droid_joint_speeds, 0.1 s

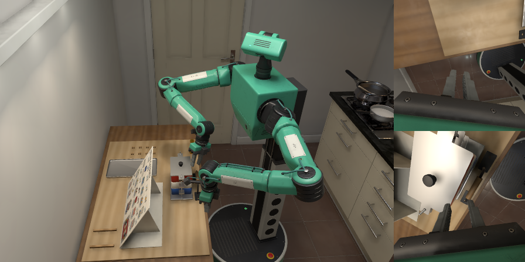R joints 80 13 -105 122 -124 81 1, 394 48 192, 24 10 -97, -88 -39 -26, 34. L joints 105 78 -121 123 83 -75 12, 439 397 242, 0 0 -100, -55 -83 0, 14. Torso joints 825. Base. Camera 760 1292 1308, -23 -79 -57, -96 27 2

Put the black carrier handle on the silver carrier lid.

[-0.42, -0.42, -0.07, -0.08, -0.51, 0.88, 1.62, 0.69, 0.00, -0.01, 0.00, 0.00, 0.00, 0.00, 0.00, 0.87, 0.002, 0.000, 0.000, 0.00]
